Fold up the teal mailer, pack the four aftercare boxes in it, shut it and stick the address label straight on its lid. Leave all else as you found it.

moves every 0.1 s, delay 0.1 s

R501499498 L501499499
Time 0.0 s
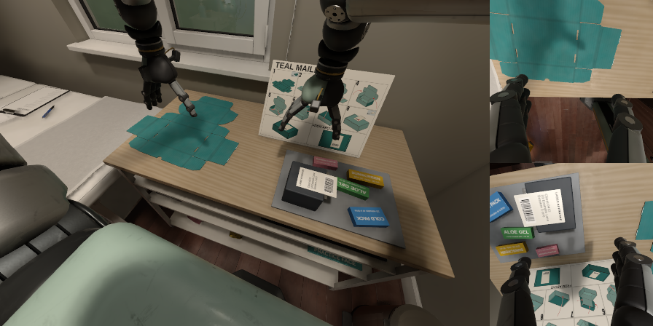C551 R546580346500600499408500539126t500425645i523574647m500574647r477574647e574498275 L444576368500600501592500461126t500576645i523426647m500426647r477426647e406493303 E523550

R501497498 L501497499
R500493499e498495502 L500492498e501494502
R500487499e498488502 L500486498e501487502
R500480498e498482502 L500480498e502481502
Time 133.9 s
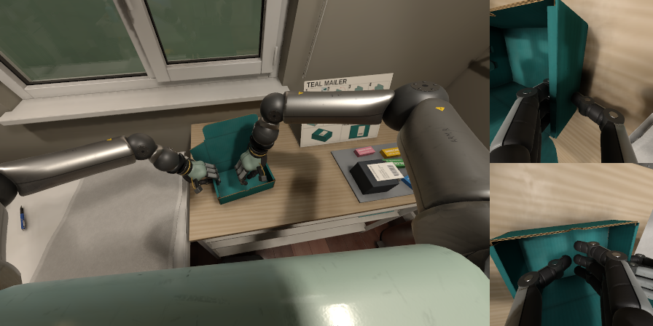C556 R500645331475597491409474468005t500489643i523514646m500512645r477512646e587558321 L467659337547587517418550471005t500508641i523486647m500486647r477486647e376573281 E495555

R459492477496500512500
R463501482498500507500
R475503489499500503500
R491502496
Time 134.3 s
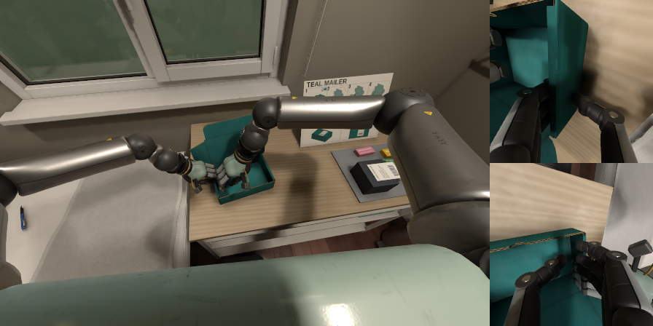C556 R483642321462591486414459470013t500484645i523515647m500515646r477515647e584561322 L467659337547587517418550471005t500508641i523486647m500486647r477486647e376573281 E495555

hold
R502500499
Lt500497500r500508497
hold
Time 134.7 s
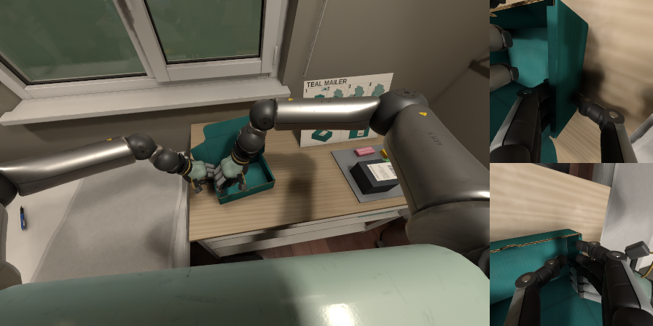C556 R482642321461591486414459470013t500484645i523515647m500515646r477515647e582562322 L467659337547587517418550471005t500508641i523486647m500486647r477486647e376573281 E495555

R499501499
R495504499
R493507498
R492508498500501500500
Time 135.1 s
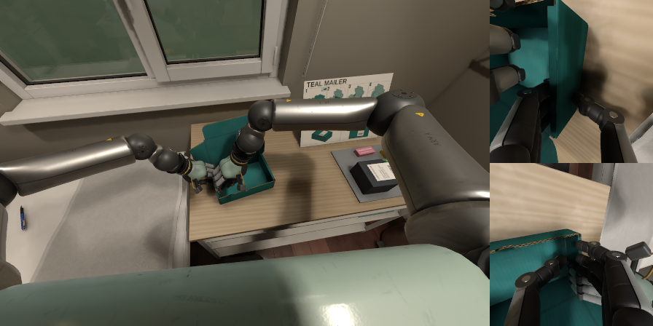C556 R481643321461591486414459470013t500484645i523515647m500515646r477515647e581562322 L467659337547587517418550471005t500508642i523486647m500486647r477486647e376573281 E495555

R494507499
R497508499
R500509500
R503509500
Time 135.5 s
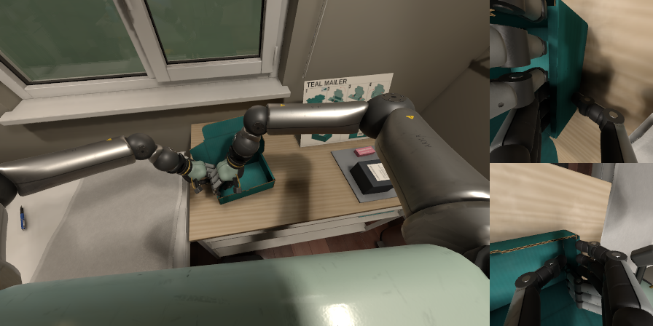C556 R478647321461591486414459471013t500484645i523515647m500515646r477515647e578565323 L467659337547586517418550471005t500508642i523486647m500486647r477486647e376573281 E495555

R503506500
R502502500
R500498499
R499497499
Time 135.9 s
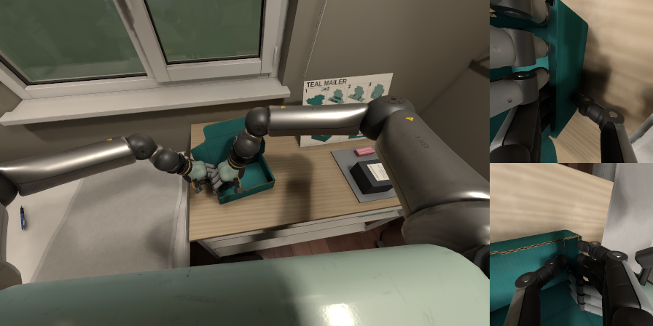C556 R479648321461591487414459471015t500484645i523516647m500516647r477516647e578566322 L466659337547587517418550471005t500508642i523486647m500486647r477486647e376573281 E495555

R500498499r500499500
R502503499 Lt500498500r500509496
R503507500
R505510500
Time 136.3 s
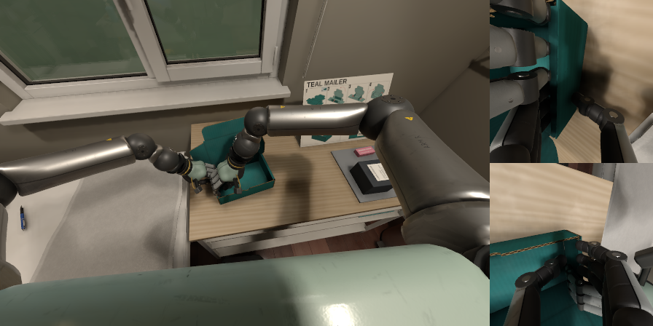C556 R479647321461591487414459470014t500484645i523516647m500515646r477515647e578566322 L467659337547587517418550471005t500508642i523486647m500486647r477486647e376573281 E495555

R505513501
R505516501i500498500
R505518501m500497500r500497500
R506519501i500495499
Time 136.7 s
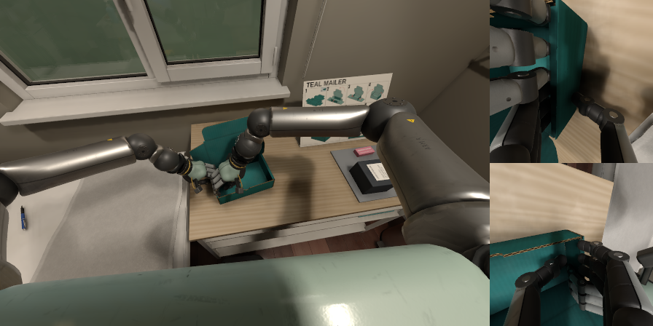C556 R479648322459590486415457470017t500484645i523519647m500518647r477518647e580567323 L466659337547587518418550471004t500508641i523486647m500486647r477486647e376573282 E495555

R506520501r500495499 Lt500499501m500508497
Ri500492499r500493499
Ri500490499m500499500r500491499
Ri500488499r500489499
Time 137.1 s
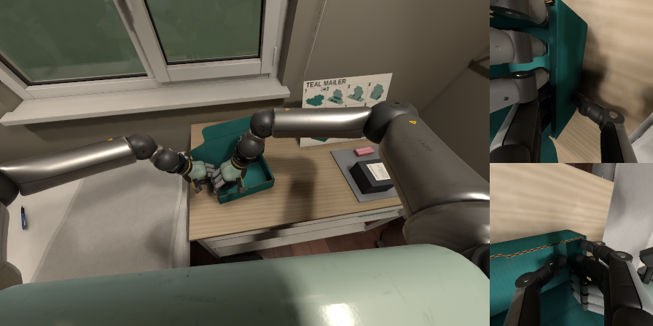C556 R480649322457589486416455470013t500483645i523522647m500514647r477521647e581568322 L466659338547587518418550471004t500508641i523486647m500486647r477486647e376573282 E495555

Ri500487499m500501500r500488499
Ri500485499r500487499
Ri500485498r500486498
R502517499i500482498r500496499
R501514499i500480497r500504500
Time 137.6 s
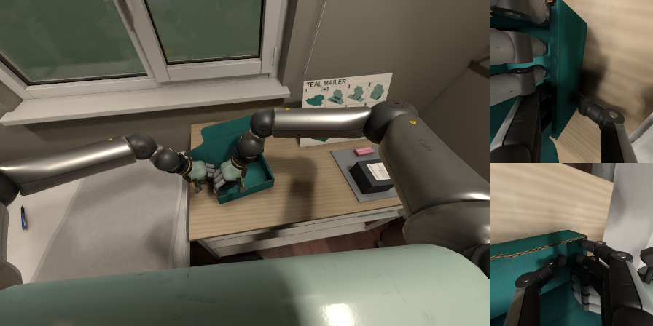C556 R480649322458589484416455471014t500483645i523524647m500515647r477510646e581568322 L466659337547587517418550471004t500508641i523486647m500486647r477486647e376573282 E495555

R499510498i500478497r500506501e490498503
R497504497i500476496
R498499498i500477495
R503495499i500480495
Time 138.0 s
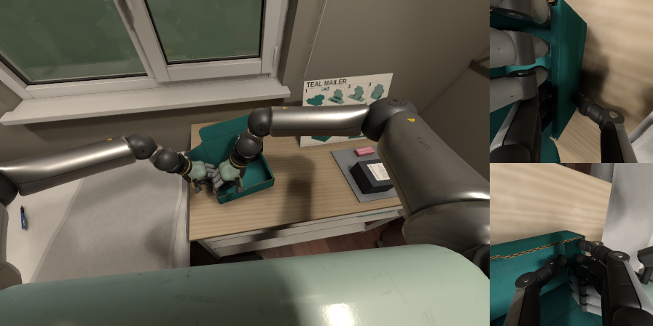C556 R479648322459590484415456471014t500483645i523517647m500515647r477514646e579566323 L466659337547587517418550471004t500508642i523486647m500486647r477486646e376573282 E495555

R511493504i500486496
R526494515503499498500i500507501
R538505522502498496500i500512503
R537521520502499496500i500513503
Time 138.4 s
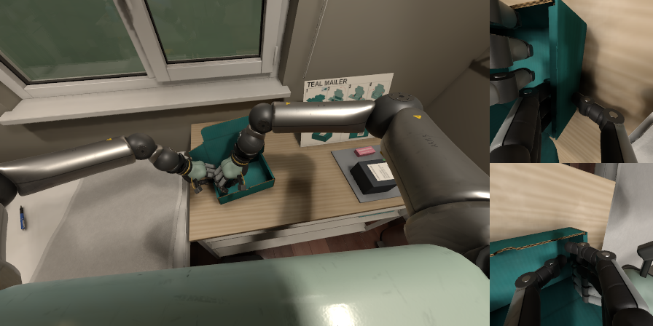C556 R484646324462592487414460470014t500483645i523501643m500515647r477514646e583564322 L467659337547587517418550471005t500508642i523486647m500486647r477486646e376573281 E495555

R527531513502500496500i500509502
R516533506501500497500e500511498
R506528502e495509500
R502523500e496511499
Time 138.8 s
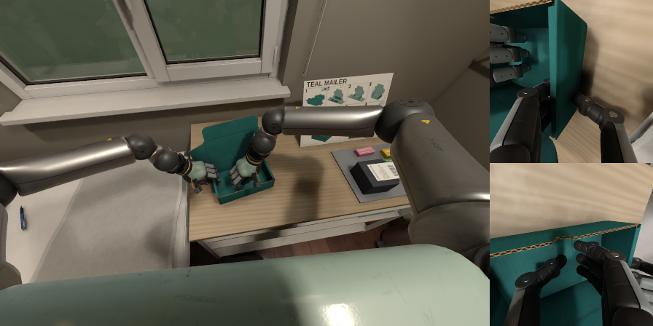C556 R496657330467594488412465468014t500483645i523514647m500515647r477514646e587566320 L466659336547587517418550471005t500508642i523486647m500486647r477486646e376573281 E495555

R501517499
R500511498 Lt500499501i500509496r500509496
Rt500494503
Rt500492505
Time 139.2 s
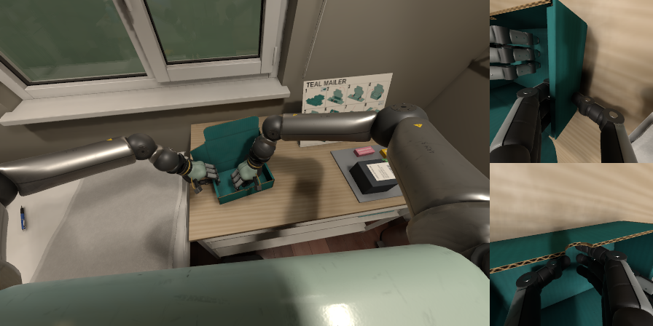C556 R497663332468594489412466468008t500489641i523515647m500515647r477514646e586569320 L466659337546587517418550471005t500508642i523486647m500486647r477486646e375573282 E495555

Rt500490506
Rt500488506 Lt500500501i500506498m500505498r500506498
Rt500487507 Lt500500501i500501499m500501499r500501499
Rt500486507 Lt500501500i500499500m500499500r500499500
Rt500485507
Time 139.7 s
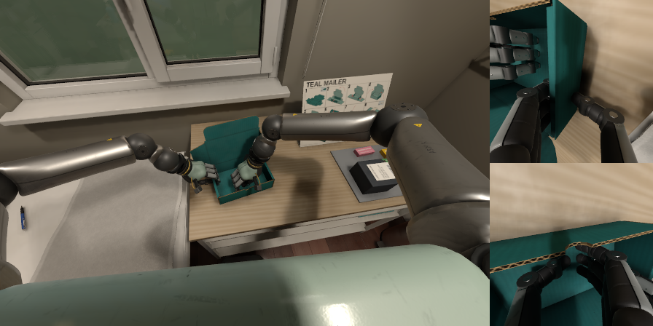C556 R497663332468594489412466468008t500489642i523515647m500515647r477514646e586569320 L466659337546587517418550471006t500509642i523484647m500485647r477485647e376573282 E495555

Rt500484507 Lt500502500i500500499m500499500r500500499
Rt500483507 Li500499500r500499500
Rt500482507 Lt500505501i500497500m500496500r500496500
Rt500481506 Lt500512502i500493500m500494500r500493500
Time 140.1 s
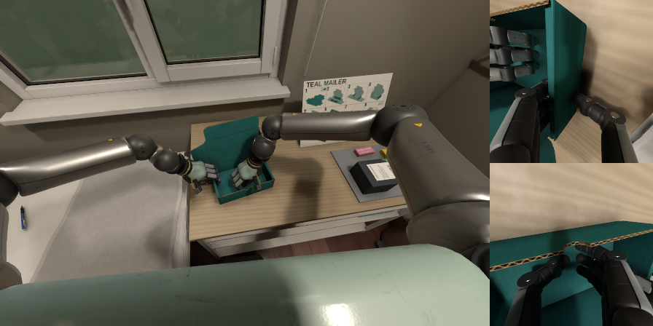C556 R496663332468594489412466468009t500488643i523515647m500515647r477514646e586569320 L466660337547587517418550471009t500510642i523483647m500484647r477484647e376573282 E495555

Rt500480506 Lt500519503i500491500m500491500r500490500
Rt500480506 Li500491499m500492499
Rt500479506 Lt500510502
Rt500479506 Li500497500
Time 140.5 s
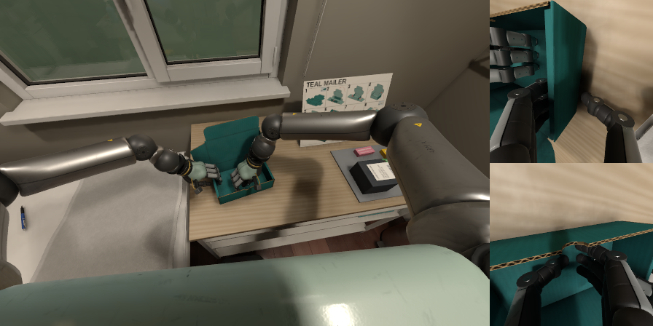C556 R496662332468594489412466468011t500487644i523515647m500515647r477514646e586568320 L466660337547587517418550471033t500526644i523474647m500475647r477474647e376573282 E495555

Rt500479506 Lr500499500
Rt500479506 Lt500501500
Rt500479506
hold
Rt500479506
Rt500478506
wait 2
L500496500
R500511498 L498483500
L496470500499499499500e493483498
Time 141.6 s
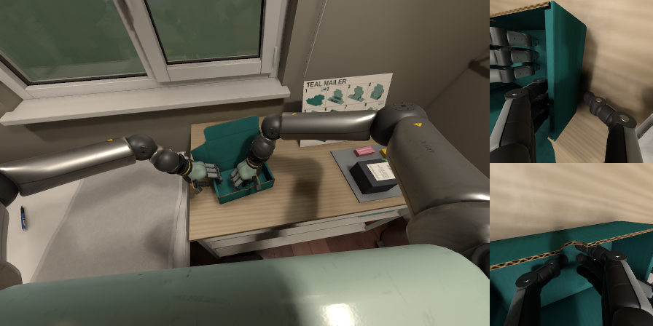C556 R496662332468594489412466468012t500486644i523515647m500515647r477514646e586568320 L466659337547587517418550471038t500529645i523472647m500473646r477473647e376573282 E495555

L494462499498498497500
L490463496494495493500
L482472491487487484500
L476482486480480476500
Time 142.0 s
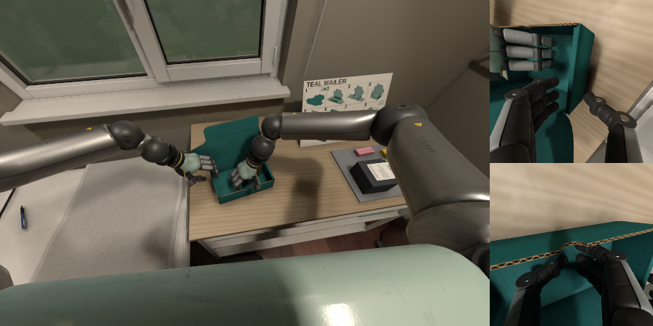C556 R496662332468594489412466468012t500486644i523515647m500515647r477514646e586568320 L464644336551585516422553466038t500529645i523472647m500473646r477473647e371566278 E495555

L474487484478478473500
Rt500478505 L474488484478478472500
L474489485478478472500
L476490490478478471500
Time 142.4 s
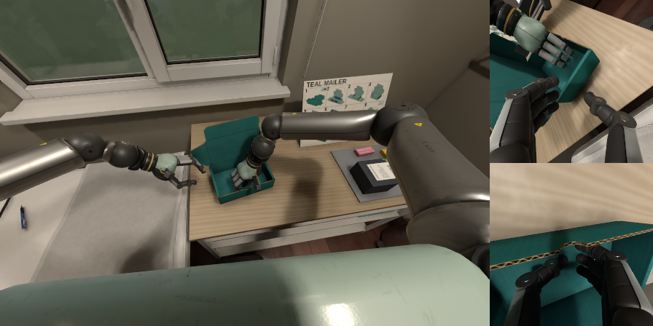C556 R496662332468594489412466468012t500485644i523515647m500515647r477514646e586568320 L454637329575565512461559429038t500529645i523472647m500473646r477473647e361567259 E495555

L479491502478477471500
Rt500479506 L481493513478477471500
L483494518479477471500
L485495522480478472500
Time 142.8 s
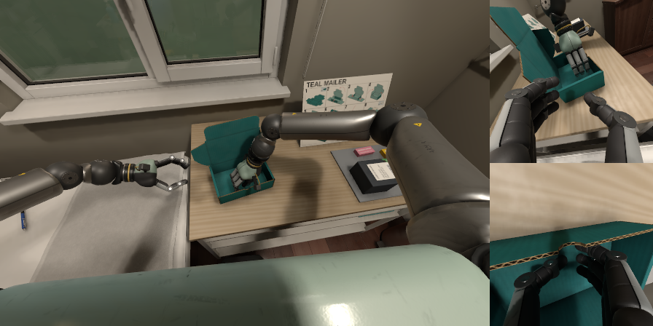C556 R496662332468594489412466468013t500485643i523515647m500515647r477514646e586568321 L444632330591534524510538408038t500529645i523472647m500473646r477473647e358568245 E495555

L487494530482480476500e505518501
Rt500480506 L490494537486485481500e507518510
L495495540493492490500
L499497535
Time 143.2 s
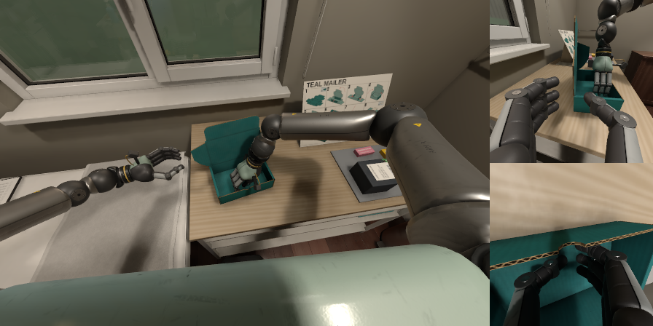C556 R496662332468594489412466468013t500485643i523515647m500515647r477514646e586569321 L438629342589510544544503410038t500529645i523472647m500473646r477473647e359575245 E495555

Rt500480507 L501498520500499500500
Rt500480507 L501499506500499500500
hold
hold
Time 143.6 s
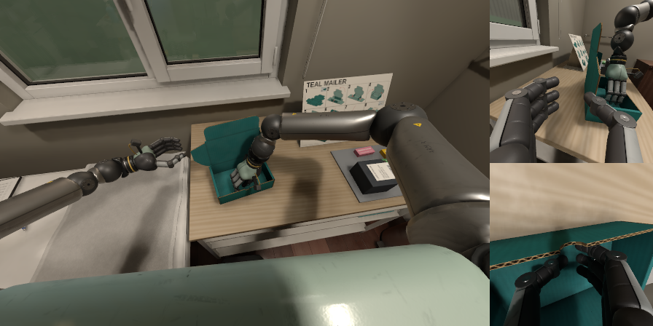C556 R496662332468594489412466468012t500485644i523515647m500515647r477514646e586568320 L437628352588508546546500411038t500529645i523472647m500473646r477473647e361579250 E495555

hold
hold
L501501500
L500502500
hold
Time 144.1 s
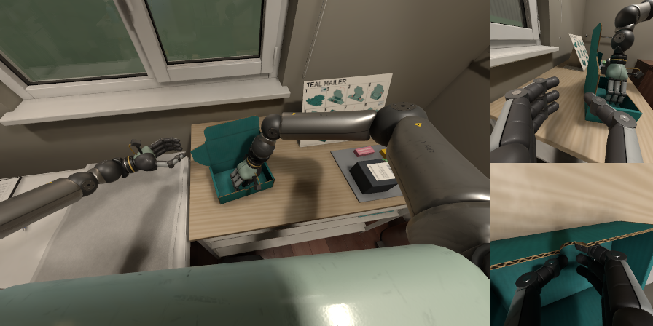C556 R496662332468594489412466468012t500486644i523515647m500515647r477514646e586568321 L437628352588509546546500411038t500529645i523472647m500473646r477473647e362579250 E495555

hold
L516499504
L530499507500499500500
L534499501
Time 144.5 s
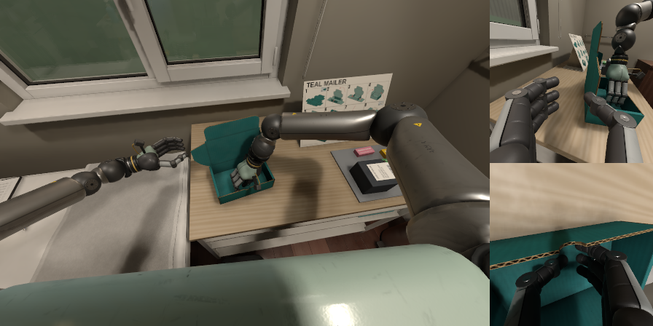C556 R496662332468594489412466468012t500485644i523515647m500515647r477514646e586568321 L442628353588508546546500411038t500529645i523472647m500473646r477473647e362580251 E495555

L532500490
Rt500480506 L530500481
L530499478
L534499487e503505504
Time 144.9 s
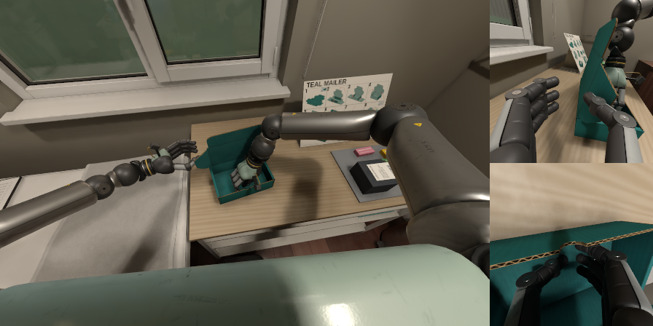C556 R496662332468594489412466468012t500486644i523515647m500515647r477514646e586568321 L454628348588508547547500412037t500528645i523472647m500473646r477473647e363582251 E495555

L536500499e508509514
Rt500480505 L534500506t500504501
L529501505t500509503
Rt500480505 L511501498t500514504
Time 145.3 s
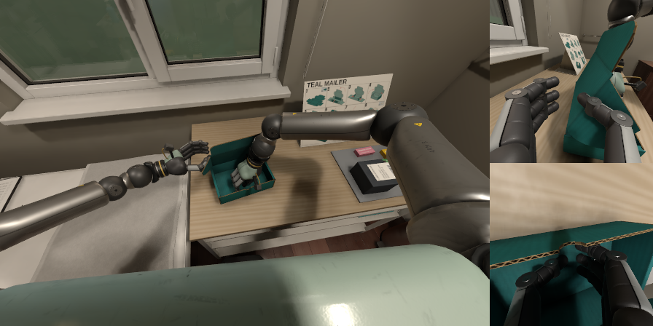C556 R497662332468594489411466468013t500485644i523515647m500515647r477514646e587568321 L466628348588508547547501412027t500518642i523472647m500473646r477473647e366584255 E495555

L493501490t500517504
L480501485t500518504
L473501482t500518503
Rt500480506 L469501482t500515502
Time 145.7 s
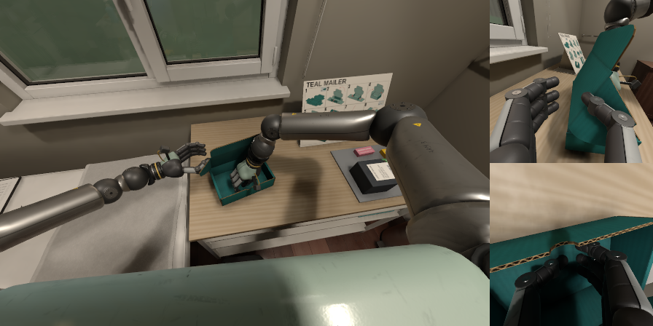C556 R496662332468594489412466468012t500486643i523515647m500515647r477514646e585568320 L461628344588508547547500412036t500527645i523472647m500473646r477473647e364583252 E495555

L470501484t500511501
L472500486
R502506498 L474499488501501502500t500503500
R501486498 L482495488507505509500t500500499
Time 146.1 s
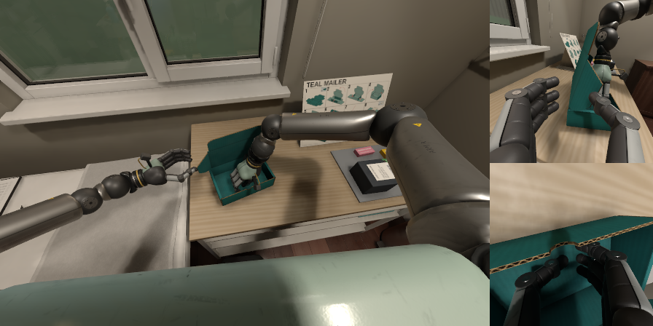C556 R496662332468594489412466468012t500486643i523515647m500515647r477514646e586569320 L448628337588509547547501412048t500538646i523472647m500473646r477473647e360577244 E495555

R503462498t500480506 L489490487513509517500t500493499
R508445500500500500500t500493502 L495486485516511522500t500491499
R516445500501499498500t500510498e513466499 L496486484516511523500t500492499
R530456502502499495500t500514496e516467497 L495487484516511522500
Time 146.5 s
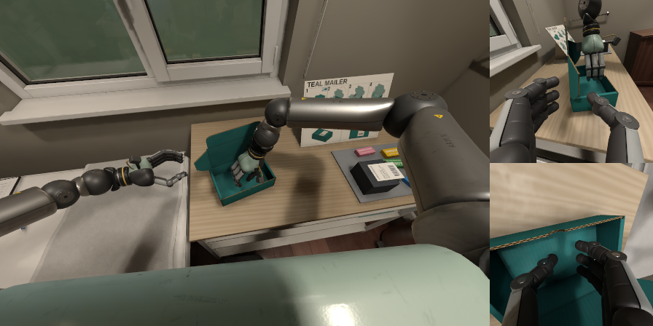C556 R499646331468594489411466468029t500469649i523515647m500515647r477514646e590562319 L443624331589524539532528409042t500533646i523472647m500473646r477473647e357567238 E495555

R543468506502500493500t500512496e522474493 L495488485516511522500
R552479511502500492500e525475489 L495487486516511523500
R554487515503500491500t500504499e521471489 L496487485516512523500
R552493515503500491500e517471489 L496489484516512522500
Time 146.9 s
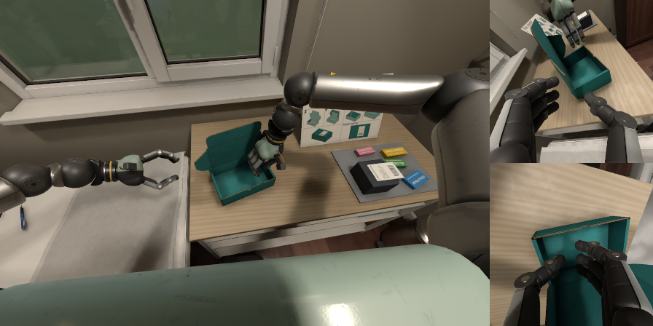C556 R517634335478597492409477466016t500482645i523515647m500515647r477515646e599549316 L441620325583545533504555417039t500530645i523472647m500473646r477473647e355558233 E495555

R548493515503500492500e514475489 L495487485516511522500
R541494512503500493500e509480491 L495487485516511522500
R533496509502500494500e504482494 L496488484516511522500
R519498505501500496500e499488498 L497489485515511521500
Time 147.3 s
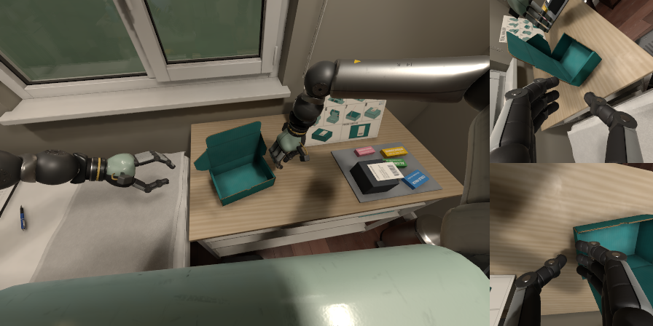C556 R536631341489599496407489466014t500483645i523515647m500515647r477515646e606538311 L438615318571562533470569434039t500530645i523472647m500473646r477473647e354552227 E495555

R507499502 L497490486514510519500
L497491488511509516500
L498493491509507513500
L499496495505504508500
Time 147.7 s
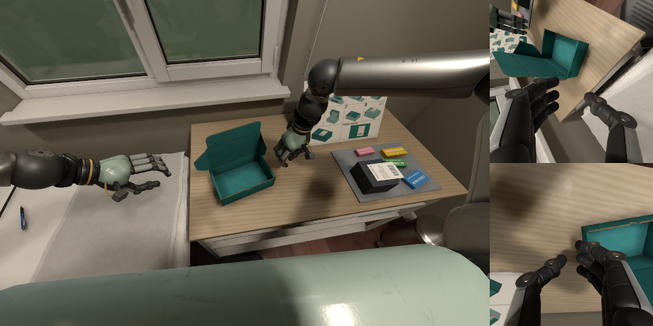C556 R540631343492600497407491466014t500484645i523515647m500515647r477515646e606535310 L436611313557573537443568454039t500530645i523472647m500473646r477473647e355548223 E495555

hold
L501499498500500500500
hold
L501500499
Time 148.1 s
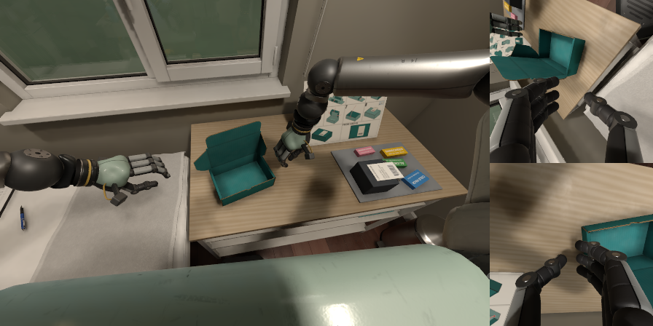C556 R540631343492600497407491466014t500484645i523515647m500515647r477515646e606535310 L436610312555575538439567457039t500530645i523472647m500473646r477473647e355548222 E495555

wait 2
L501499498
hold
R501499498
hold
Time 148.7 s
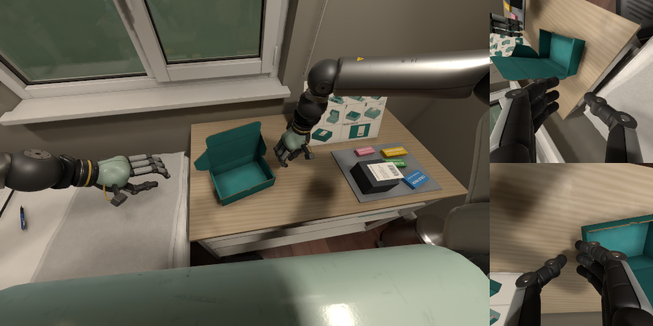C556 R540631343492600497407491466014t500484645i523515647m500515647r477515646e606535310 L436610312555575538439567457039t500530645i523472647m500473646r477473647e355548222 E495555

hold
hold
R484502494500499500500
R466505488500497500500 L500500500499499498500
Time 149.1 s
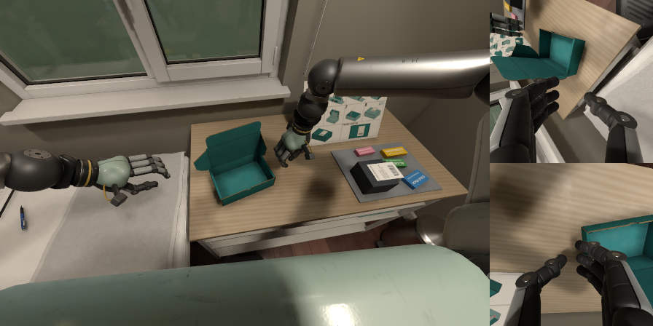C556 R539631342492600497406491466014t500484645i523515647m500515647r477515646e606535310 L436610312555575538439567457039t500530645i523472647m500473646r477473647e355548222 E495555

R452506484501496499500 L499503506494495491500
R443507483501497499500e453502523 L497508513488491482500
R441511487501497499500e445504522 L496512518484487475500
R442516493501497498500e441510520 L497514521481484470500
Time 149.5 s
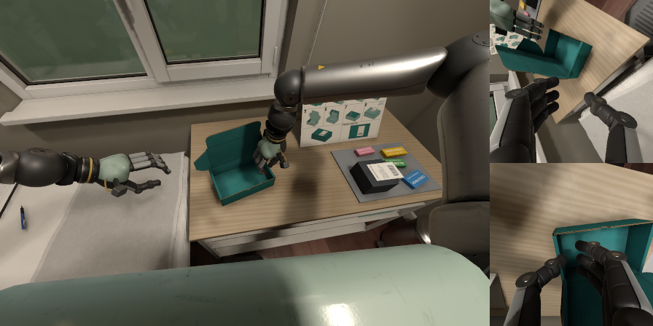C556 R517634336493600497408493461014t500484645i523515647m500515647r477515646e591536318 L435613316564568535457570444039t500530645i523472647m500473646r477473647e354549224 E495555

R449525502501498498500e443518516 L498514523479483468500
R459535510501500498500e449522511 L498514523479483468500
R476546511e461529506 L499515524479483468500
R490548509e477530503 L500516525479482468500
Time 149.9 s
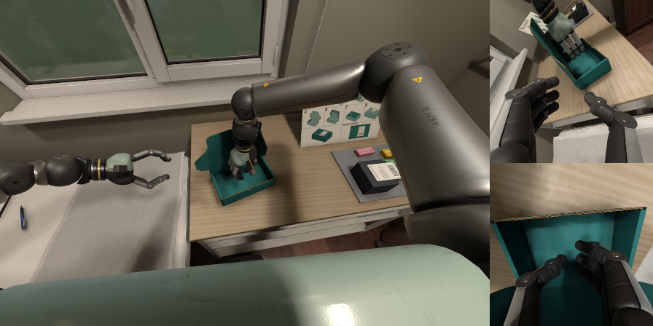C556 R497647338497600498409496459014t500484645i523515647m500515647r477515646e567542325 L435619326583543536506557418039t500530645i523472647m500473646r477473647e355554229 E495555

R497537511 L504516530479483469500
R497524513 L508516534480484470500
R497517509 L509514533483486474500
R499514503 L507511526487488480500
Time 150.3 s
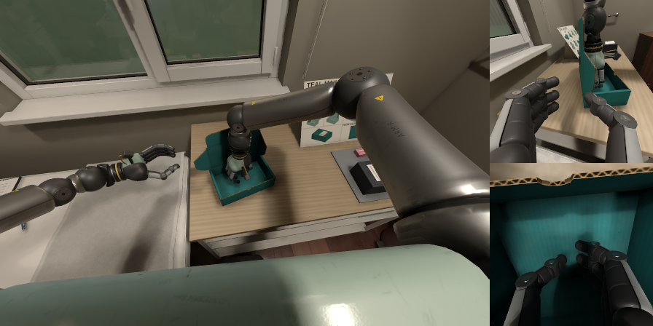C556 R494662343497600498409496459014t500484645i523515647m500515647r477515646e559553326 L436626340587516547544518412039t500530645i523472647m500473646r477473647e357567239 E495555

R501508499 L504505514493493489500
L502501505498497496500
Rt500498501 L501499502
hold
